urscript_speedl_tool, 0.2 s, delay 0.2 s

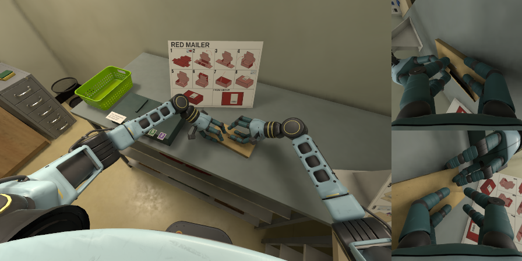R 162 537 385, -72 57 40, -35 -79 50, 24, tips 19 -20 131, 19 20 131, -19 20 131, -19 -18 131. L 99 557 371, 76 61 -24, -52 78 34, 24, tips 19 20 131, 19 -20 131, -19 -19 131, -19 20 131. Base. Head 10 54. Camera 1395, 0 81 58, 100 0 0

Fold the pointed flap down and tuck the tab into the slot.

speedl(in_tool([-0.063, 0.027, 0.002, -0.02, 0.05, 0.04]), a=5) # right
rq_move(201) # right
set_thumb([0.000, 0.000, 0.000]) # right
set_index([0.000, 0.000, 0.000]) # right
set_middle([0.000, 0.000, 0.000]) # right
set_ring([0.000, -0.006, 0.002]) # right
speedl(in_tool([0.000, 0.000, 0.000, 0.00, 0.00, 0.00]), a=5) # left
rq_move(196) # left
set_thumb([0.000, 0.000, 0.000]) # left
set_index([0.000, 0.000, 0.000]) # left
set_middle([0.000, 0.000, 0.000]) # left
set_ring([0.000, 0.000, 0.000]) # left
set_base([0.000, 0.000, 0.00])
set_head([0.00, 0.00])
